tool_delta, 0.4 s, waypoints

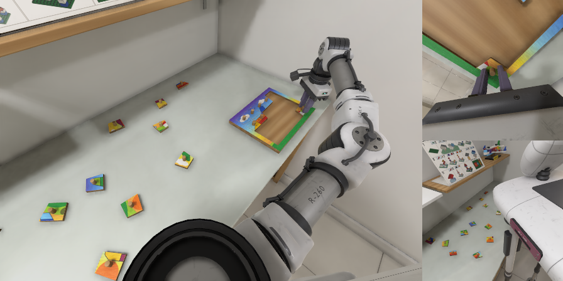R 366 480 562, 0 100 0, -15 0 99, 23. Base. Camera 510, 0 77 63, 100 0 0

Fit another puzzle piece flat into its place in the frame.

R508500476500500500500 B500500500
